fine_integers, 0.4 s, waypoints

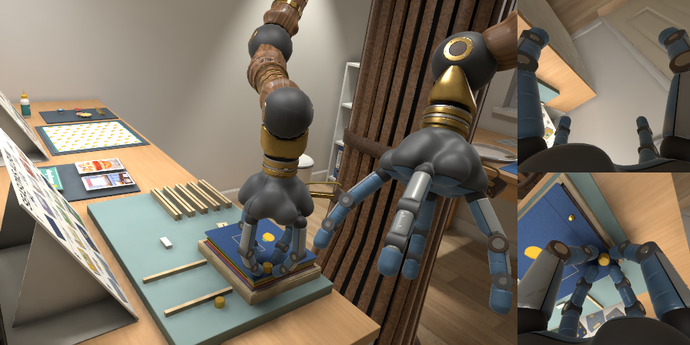R 561 205 95, 1 0 -100, 98 18 1, 31, tips 0 -25 179, 25 0 179, 0 25 179, -25 -1 179. L 555 456 243, 47 22 -85, -36 93 4, 195, tips 0 110 179, 110 0 179, 0 -110 179, -110 0 179. Base. Camera 979 675 531, -58 -72 -38, -80 59 10
56109,20544,9509,20041,24105,57,3077,0,-2518,17890,2529,10,17888,-46,2519,17896,-2482,-54,17857,55459,45597,24296,-4628,25657,1906,19540,0,11008,17862,11013,3,17882,0,-10979,17891,-11001,-26,17911,0,0,0

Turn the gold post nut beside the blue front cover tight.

56131,20629,9476,8375,30261,74,3068,0,-2522,17889,2554,79,17884,-61,2556,17831,-2504,-110,17870,55473,45592,24279,-4629,25656,1911,19540,0,11066,17883,10961,11,17880,0,-10919,17909,-10959,-19,17911,-2,0,-2
